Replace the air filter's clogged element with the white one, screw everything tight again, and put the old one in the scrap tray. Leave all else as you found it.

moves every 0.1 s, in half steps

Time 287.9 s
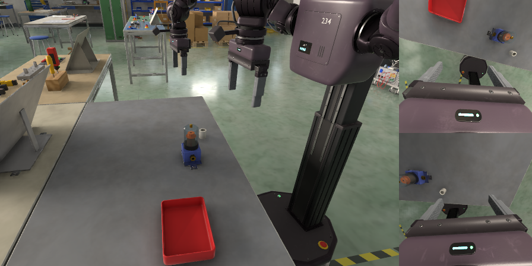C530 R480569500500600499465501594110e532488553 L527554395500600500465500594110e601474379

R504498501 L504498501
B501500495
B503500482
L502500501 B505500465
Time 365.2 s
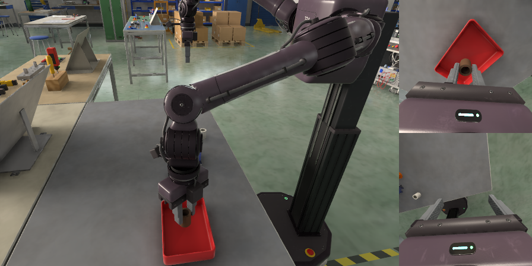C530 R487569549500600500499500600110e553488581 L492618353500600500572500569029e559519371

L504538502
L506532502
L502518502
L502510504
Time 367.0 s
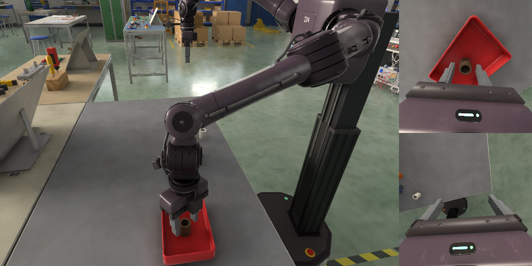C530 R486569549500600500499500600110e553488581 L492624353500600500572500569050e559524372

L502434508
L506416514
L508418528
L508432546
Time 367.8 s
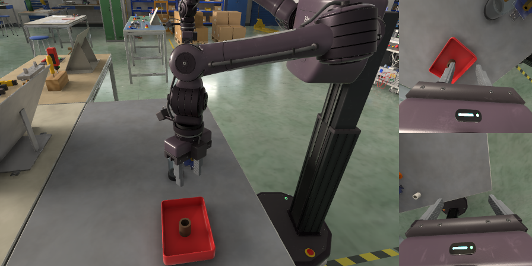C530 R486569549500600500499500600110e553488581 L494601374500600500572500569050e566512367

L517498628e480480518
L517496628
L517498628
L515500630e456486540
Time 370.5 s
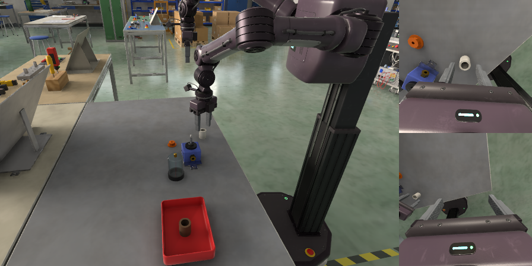C530 R486569550500600499499501600110e554489581 L505620472500600500572500569050e535517413

hold
hold
hold
L502500498
L502504496
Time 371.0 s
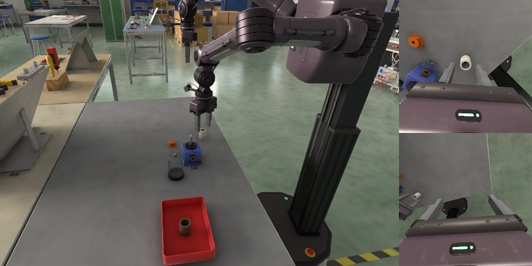C530 R486569550500600499499501600110e553489581 L505621471500600500572500569050e535517413

L502508496
L502510496
L502510498
L502510498
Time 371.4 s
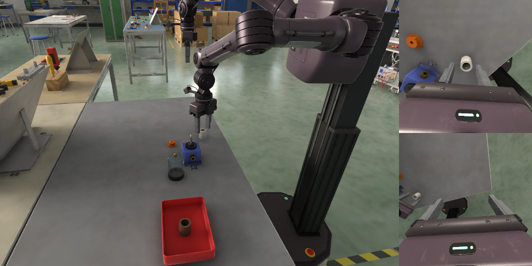C530 R486569550500600499499501600110e553489581 L505623471500600500572500569050e535518413

L502510498
L502510498
L502510498
L504510498
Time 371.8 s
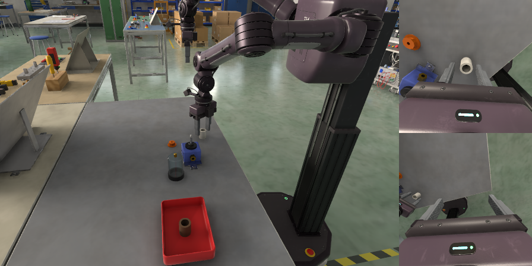C530 R486569550500600499499501600110e553489581 L505625471500600500572500569050e535520413

L504508498
L502506498
hold
hold
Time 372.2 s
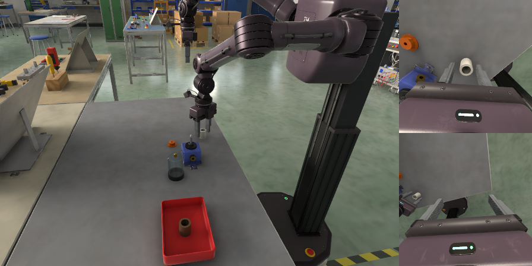C530 R486569550500600499499501600110e554489581 L505627471500600500572500569050e535521414

hold
L502498498500500500475
hold
hold
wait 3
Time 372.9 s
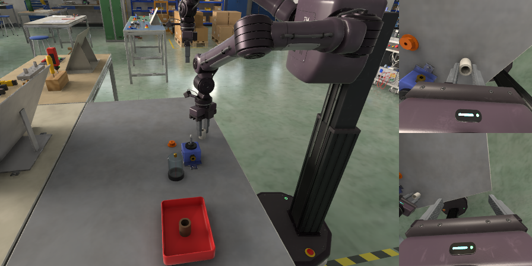C530 R486569550500600499499501600110e554489581 L505627471501600500572500569029e535521414

hold
hold
L502498498500500500495
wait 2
L504482498e498486500
L504462498e500474494
L502432498e504460488
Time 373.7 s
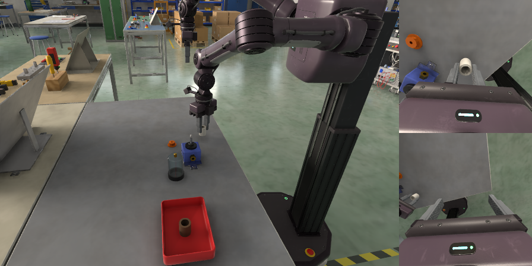C530 R486569550500600499499501600110e553488581 L505623471500600500572500569029e535518413

L502408496e506454488
L500402490500500500500e510450484
L498410480e512454482
L494428464e516460472
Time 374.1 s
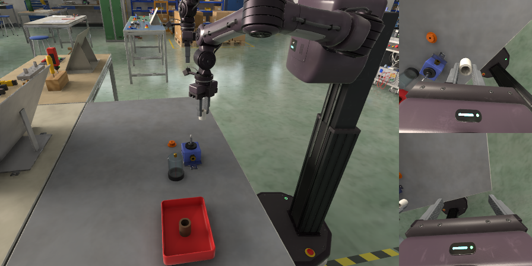C530 R487569550500600499499501600110e553489581 L504601468500600500572500569029e538507408

L485444448e520458468
L479464426e524462462
L475480410e524476458
L473490402e524490454
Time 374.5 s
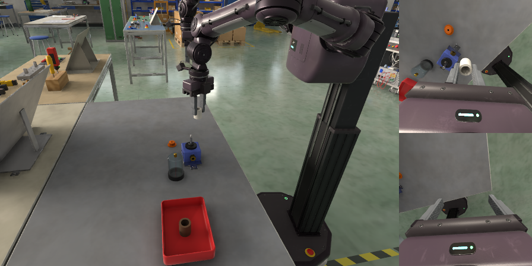C530 R486569550500600499499501600110e553488581 L499594451500600500572500569029e543499399

L473498402e522498458
L479506420
L485512444
L494518468
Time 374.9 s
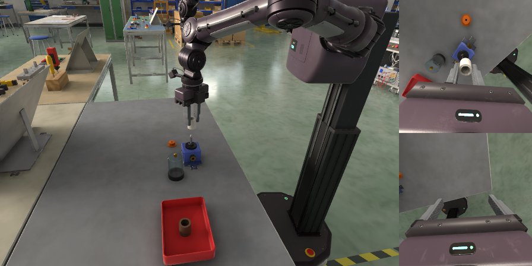C530 R486569549500600499499501600110e553488581 L494596436500600500572499569029e547499391

L498520484
L500516494e494520500
L502510498
L504504500
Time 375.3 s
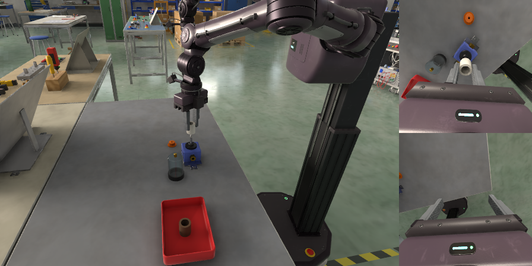C530 R486569549500600499499501600110e554489581 L494600435500600500572500569029e547502390

hold
hold
L502500500
hold
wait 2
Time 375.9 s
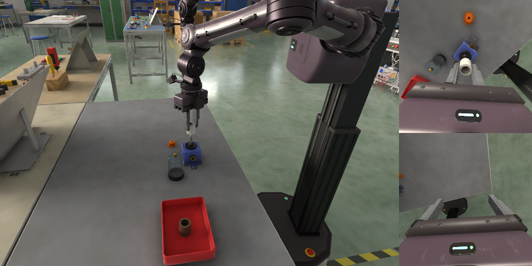C530 R486569549500600499499501600110e554489581 L494600435500600500572500569029e547503390

hold
hold
L504498502
hold
L502498500
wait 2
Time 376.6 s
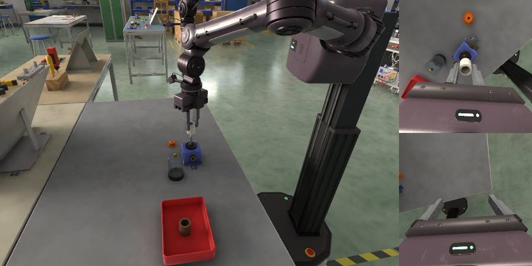C530 R486569549500600499499501600110e553489581 L494600435500600500572500569029e547503390

L504514498
L504530498
L502540498
L500542500
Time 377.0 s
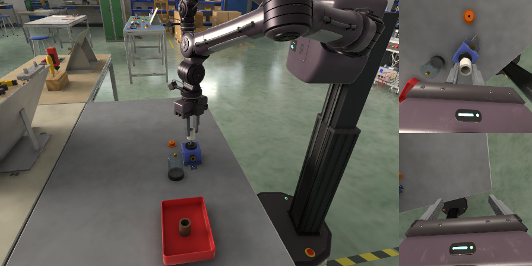C530 R486569549500600499499501600110e553489581 L494607435501600500572500569029e545506390

L502536500
L504526500
L502514498
L502508498
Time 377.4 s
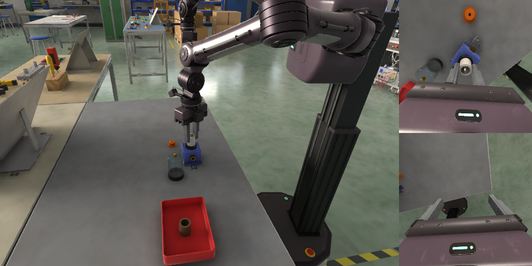C530 R486569549500600499499501600110e554489581 L494612435500600500572500569029e544509391

L502504500
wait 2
L502498500500500500517
L502496500
hold
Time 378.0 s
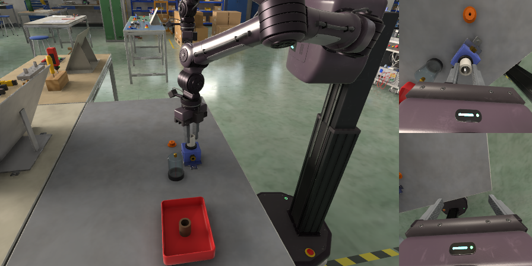C530 R486569549500600499499501600110e553489581 L494612435501600500572500569033e544509391

hold
hold
L504496498
L504482498
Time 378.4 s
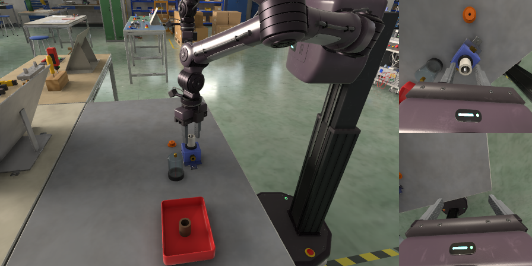C530 R486569549500600499499501600110e553489581 L494612435500600500572500569046e544509391

L502466500e502482502
L498454506e500476508
L492452512e496478516
L478464524e486486532
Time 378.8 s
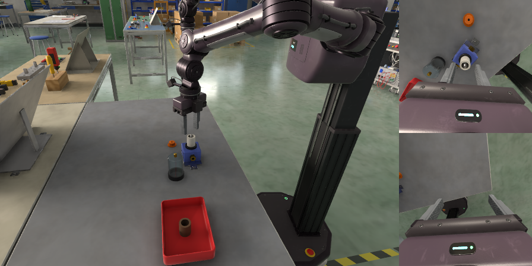C530 R487569549500600499499501600110e553488581 L492602437500600500572500569046e545504391

L464478538
L451494554
L445508563
L449522559
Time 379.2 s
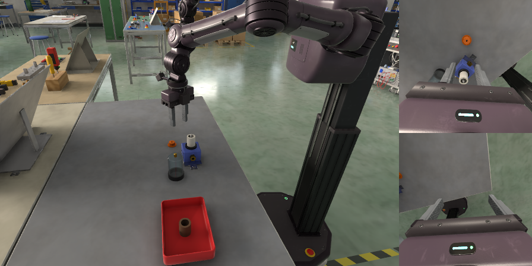C530 R486569549500600499499501600110e553488581 L482602447501600500572500569046e539506406

L458538546
L470556532
L482568520
L492570508
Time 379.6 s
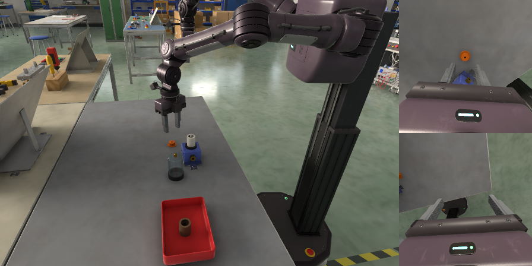C530 R486569550500600499499501600110e554488581 L474615456501600500572499569046e534515420

L498564500
L502546498
L504530498
L504516498
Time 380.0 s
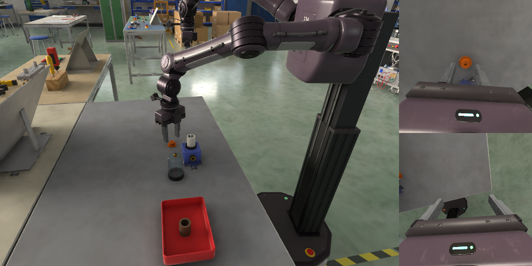C530 R486569549500600499499501600110e554488581 L474625456501600500572500569046e534523423

L504508498500502502500
L504504498
hold
hold
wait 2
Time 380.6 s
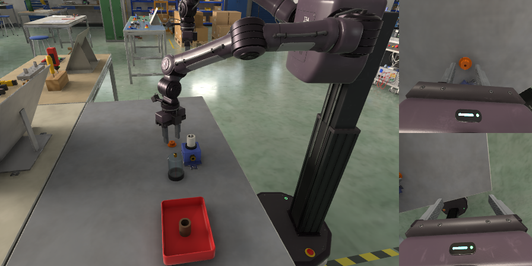C530 R486569550500600499499501600110e554488581 L474626456500600500573500569046e534524423

hold
L504496496
hold
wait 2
L504502498
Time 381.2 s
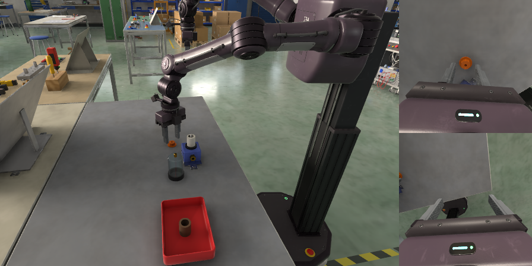C530 R486569550500600499499501600110e554488581 L474626456500600500573500569046e534523423

L504506496
L504508496
L504508496e498506514
L504508498
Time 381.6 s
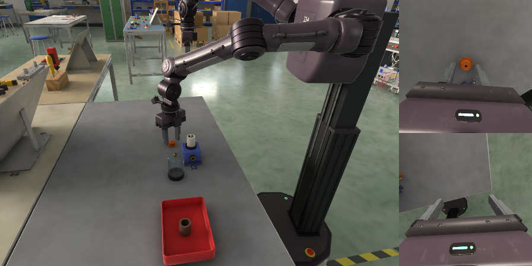C530 R486569549500600499499501600110e554488581 L474628455500600500573500569046e534524423

L504508500
L504510498
L504506498
L504502498
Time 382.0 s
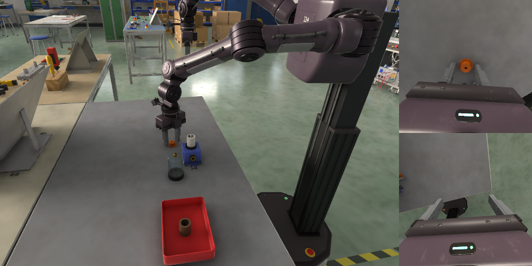C530 R486569550500600499499501600110e554488581 L474630456500600500573500569046e534525424

hold
hold
L504498498500500500470
hold
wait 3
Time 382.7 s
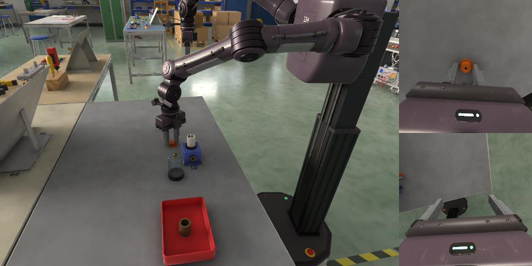C530 R486569550500600499499501600110e554488581 L474630456500600500573500569028e534525424

hold
hold
hold
L504480498502496500500
L504458496502490500490
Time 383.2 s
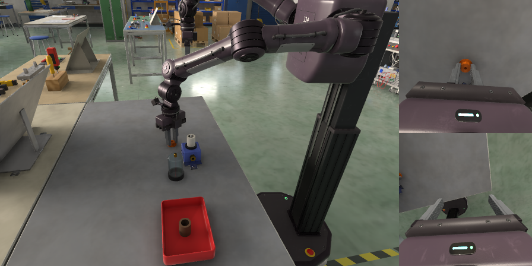C530 R486569550500600499499501600110e554488581 L474628456500600500572500569023e534524423

L504426496500476500500
L506404496500462500500
L512400490500454500500e506448474
L522412482500452498500
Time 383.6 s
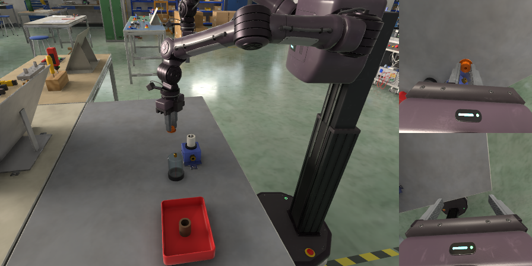C530 R486569550500600499499501600110e554489581 L474613455499600500556500583022e535514416

L534430470500452498500
L544450456500452500500e519474436
L557472439500452500500e529474422
L567488431500452500500e535486418
